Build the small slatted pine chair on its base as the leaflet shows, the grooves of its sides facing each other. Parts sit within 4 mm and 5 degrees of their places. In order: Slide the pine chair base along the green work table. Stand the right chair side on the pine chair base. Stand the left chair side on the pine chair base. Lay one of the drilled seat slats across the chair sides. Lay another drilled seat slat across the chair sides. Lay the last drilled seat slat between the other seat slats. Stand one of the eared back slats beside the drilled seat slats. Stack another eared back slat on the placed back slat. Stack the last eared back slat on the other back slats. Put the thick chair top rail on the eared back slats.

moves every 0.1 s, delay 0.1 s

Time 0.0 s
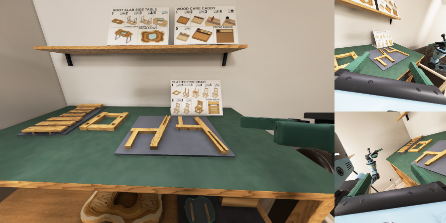C521 R534517289406507535535534587110e597590269 L405517305574508567566508426110e366584240 E507521

hold
R500502504499502499500 L504506504498498500500
R501504511497504497500 L509516511496496501500
R501507518495507494500 L515527518493494502500
R502509524493510492500 L519536523491491503500
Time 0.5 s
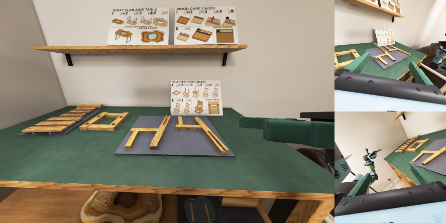C521 R534518292408512538540535585110e598590270 L408522309571511569569505428110e367585239 E507521

R502510526493511492500 L522540526490490503500
R502511527493511492500 L522540526489490503500
R502511527492511491500 L522540526489490503500
R503511527492511491500e502483506 L522541526489489503500
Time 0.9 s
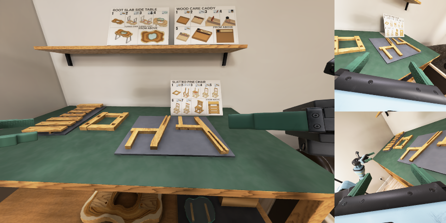C521 R535523303418527550557537573110e602584271 L418539320560526576579498439110e366587236 E507521

R503510526493511491500e500484507 L522541525489489503500
R502510526493511491500 L522541525490490504500
R502509522494510493500 L519535522491491503500e492473510
R502507516495507495500 L514524516493493502500e493471510
